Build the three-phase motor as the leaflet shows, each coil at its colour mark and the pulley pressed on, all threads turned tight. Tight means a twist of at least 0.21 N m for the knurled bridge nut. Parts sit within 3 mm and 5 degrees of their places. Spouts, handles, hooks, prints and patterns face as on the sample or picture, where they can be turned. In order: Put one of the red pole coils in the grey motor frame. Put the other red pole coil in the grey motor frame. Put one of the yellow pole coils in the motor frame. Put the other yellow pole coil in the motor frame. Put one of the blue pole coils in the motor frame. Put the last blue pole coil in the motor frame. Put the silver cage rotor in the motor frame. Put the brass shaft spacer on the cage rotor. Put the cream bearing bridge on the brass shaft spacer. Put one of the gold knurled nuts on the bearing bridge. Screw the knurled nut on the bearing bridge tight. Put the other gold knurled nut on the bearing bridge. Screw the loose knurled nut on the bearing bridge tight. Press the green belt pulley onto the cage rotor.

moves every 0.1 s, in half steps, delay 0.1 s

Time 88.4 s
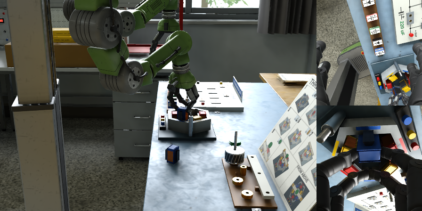C519 R523617587512597522414499551027t518479646i518522646m482504641r482494641e473567510 L509582667500600500595500470126t518574647i518426647m482426647r482574647e461543611

R498508496
R499508498
R499508498
R498508496
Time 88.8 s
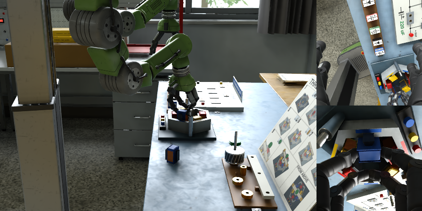C519 R524619587512597522414499551027t518479646i518522646m482504641r482494641e473567510 L509582667500600500595500470126t518574647i518426647m482426647r482574647e461543611

R498508496
R498508496
R497508499
R497508499
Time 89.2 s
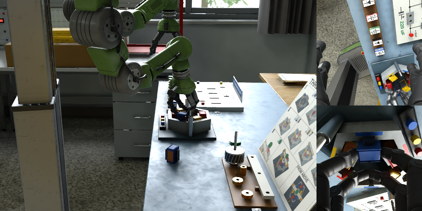C519 R523622587512597522414499551027t518479646i518522646m482504641r482494641e473568509 L509582667500600500595500470126t518574647i518426647m482426647r482574647e461543611

R499508498
R498508496
R498508496
R498508496
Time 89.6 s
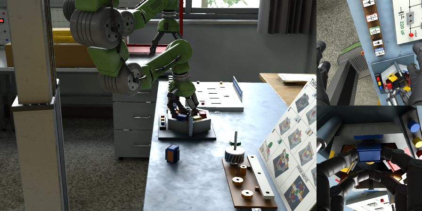C519 R523624587512597522414499551027t518479646i518522646m482504641r482494641e473568509 L509582667500600500595500470126t518574647i518426647m482426647r482574647e461543611

hold
hold
R499500498t501522491i499468485m500482490r500518490
Rt500508498i500488497m500494497r500506497
R497498499t500499500i500500501m500501500r500499500
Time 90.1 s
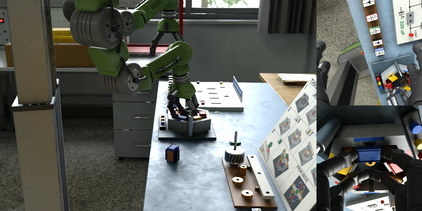C519 R524625587512597522414499551028t518478646i518522646m482504641r482494641e473568509 L509582667500600500595500470126t518574647i518426647m482426647r482574647e461543611

R496496497i500501500
R499490498t500499500i500502500m500501500r500499500
R499478498t500499500m500502500r500498500
R499458498t500495499i500505499m500508501r500492501
